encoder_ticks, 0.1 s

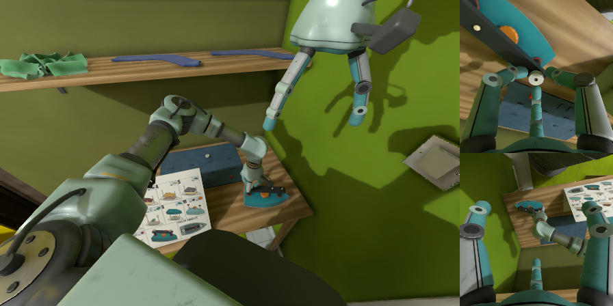R joints 160 -2 -132 84 -43 97 109, 383 24 587, 0 0 -100, 0 100 0, 142, tips 0 -82 147, 71 41 147, -71 41 147. L joints 90 23 -118 93 108 -72 96, 503 120 118, 0 0 -100, -99 -10 0, 33, tips 0 25 146, 21 -12 147, -21 -12 147. Torso joints 435. Base. Camera 101 36 719, 65 30 -70, 42 -91 0
3864,2023,541,3001,1556,3151,3288,142,0,-82,147,71,41,147,-71,41,147,3070,2315,700,3103,3279,1226,3138,33,0,25,146,21,-12,147,-21,-12,147,435,0,0,2048

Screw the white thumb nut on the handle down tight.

3864,2023,541,3001,1556,3151,3288,142,0,-82,147,71,41,147,-71,41,147,3073,2313,695,3104,3278,1231,3180,33,0,24,147,21,-12,147,-21,-13,147,435,0,0,2048
